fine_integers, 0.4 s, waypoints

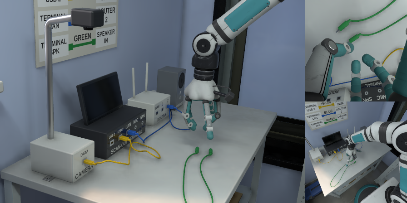R 545 66 942, 0 0 -100, 94 33 0, 23, tips 0 -20 147, 113 -37 129, 11 16 146, -12 15 146, -111 -36 131. Camera 128 1145 1376, 45 -84 -30, -87 -49 5
54533,6594,94243,18115,25623,-47,2310,0,-1973,14679,11257,-3689,12915,1139,1578,14607,-1177,1550,14632,-11125,-3616,13068

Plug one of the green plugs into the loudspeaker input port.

54397,6684,86091,18023,25732,7,2317,0,-1801,14665,11254,-3684,12920,1095,1493,14615,-1082,1463,14638,-11416,-3675,12771
